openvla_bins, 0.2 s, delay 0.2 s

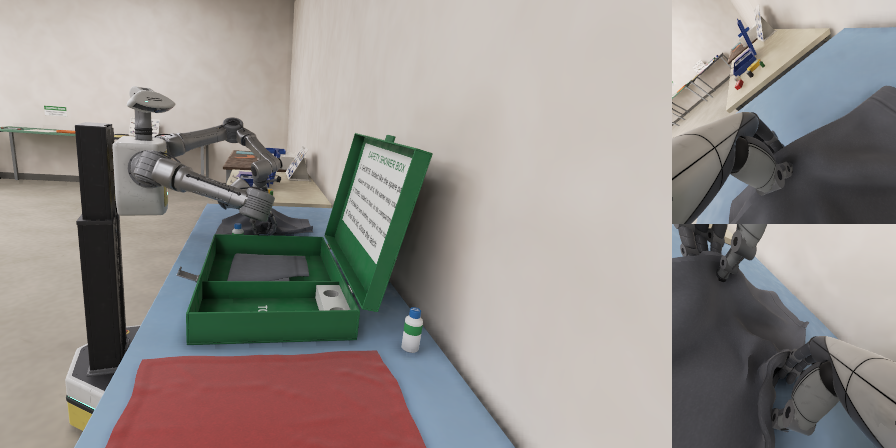R -336 36 1808, -6 96 27, 86 -8 50, 45, tips 14 20 134, 25 81 135, 7 82 135, -11 82 131. L -365 -74 1979, -7 98 19, 19 20 -96, 0, tips 19 -50 130, 20 -66 135, 6 -65 134, -11 -61 132. Base. Camera 557, 8 -96 -26

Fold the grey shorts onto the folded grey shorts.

128 131 129 128 128 128 111 128 128 128 128 128 128 128 128 128 128 128 128 128 128 128 128 128 128 0 128 128 128 128 128 128 128 128 128 128 128 128 128 128 128
